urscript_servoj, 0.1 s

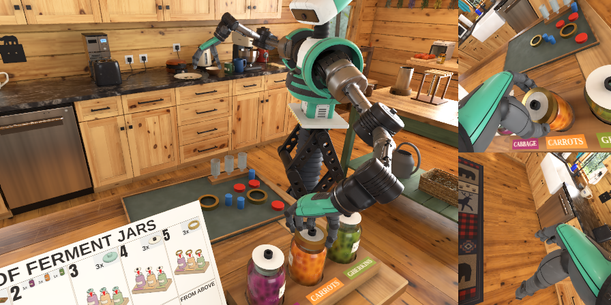R joints 93 64 -72 121 -110 89 -121, 433 -216 1272, -1 0 -100, 100 -7 0, 96, tips 15 -12 123, 21 106 124, 4 106 125, -13 107 122, -28 104 102. L joints -31 65 60 50 94 -102 -97, 166 706 1079, 0 0 -100, -73 68 0, 66, tips 16 -7 125, 24 -88 125, 6 -87 125, -10 -42 57, -22 -41 51. Torso joints 420. Base. Camera 372 1212 1547, -3 -89 -46, -100 3 1
servoj([1.6247, 1.1183, -1.2629, 2.1170, -1.9195, 1.5529, -2.1163]) # right
rq_move(0) # right
set_thumb([0.015, -0.012, 0.123]) # right
set_index([0.021, 0.106, 0.124]) # right
set_middle([0.004, 0.106, 0.125]) # right
set_ring([-0.013, 0.107, 0.122]) # right
set_little([-0.028, 0.104, 0.102]) # right
servoj([-0.5405, 1.1423, 1.0433, 0.8760, 1.6359, -1.7821, -1.6866]) # left
rq_move(80) # left
set_thumb([0.016, -0.007, 0.125]) # left
set_index([0.024, -0.088, 0.125]) # left
set_middle([0.006, -0.087, 0.125]) # left
set_ring([-0.010, -0.042, 0.057]) # left
set_little([-0.022, -0.041, 0.051]) # left
set_torso([0.420])
set_base([0.000, 0.000, 0.0000])

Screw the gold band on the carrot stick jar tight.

servoj([1.6255, 1.1154, -1.2630, 2.1156, -1.9196, 1.5546, -2.1154]) # right
servoj([-0.5357, 1.1481, 1.0342, 0.8645, 1.6375, -1.7826, -1.6885]) # left
rq_move(119) # left
set_thumb([0.015, -0.019, 0.124]) # left
set_index([0.023, -0.081, 0.125]) # left
set_middle([0.006, -0.081, 0.125]) # left
set_ring([-0.010, -0.042, 0.056]) # left
set_little([-0.021, -0.041, 0.052]) # left
set_base([0.000, 0.000, -0.0001])
